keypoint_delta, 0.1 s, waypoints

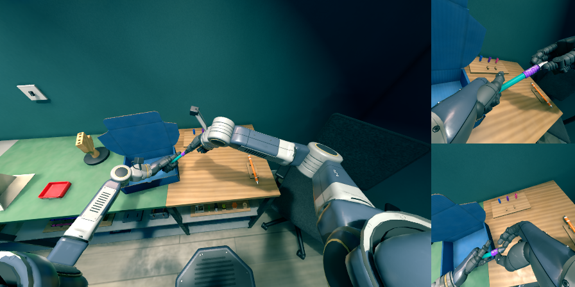R -110 464 383, -73 68 -9, 30 43 85, 19, tips 15 30 125, 24 64 125, 7 64 125, -10 40 66, -21 39 59. L -158 580 357, 86 49 -11, -9 -7 -99, 0, tips 54 -100 78, 23 -46 56, 6 -43 52, -12 -41 46, -28 -38 50. Base. Head -5 48. Camera 1484, 0 74 67, 100 0 0

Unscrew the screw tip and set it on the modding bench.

R498499499489491512512512493t500500500i500500500r500500500l500500500 L499501499501498502501497502t500500500i500499499m500498500r500499499l500499499 B500500500 E500500
